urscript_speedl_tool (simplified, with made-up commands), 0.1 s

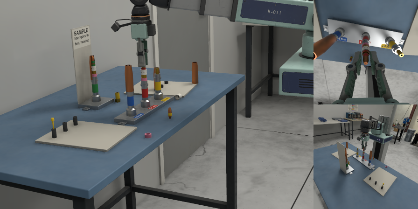R -65 371 1718, 0 100 0, 26 0 97, 19. Camera 1388, -1 29 96, 100 5 0

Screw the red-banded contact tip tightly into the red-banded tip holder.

speedl(in_tool([0.000, 0.000, 0.000, 0.00, 0.00, 0.00]), a=5)
rq_move(255)
